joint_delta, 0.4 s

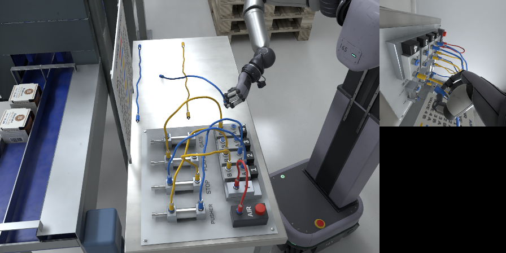R joints 67 62 84 129 -9 47 -152, 505 -90 128, 80 -25 -55, 39 90 16, 3, tips 15 27 90, 15 48 92, 5 37 53, -8 37 47. Torso joints 846. Base. Camera 944 613 893, -29 -62 -73, -91 42 -1

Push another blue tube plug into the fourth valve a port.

R521369404474438655448497t500507497i501493496m500500500r500500500
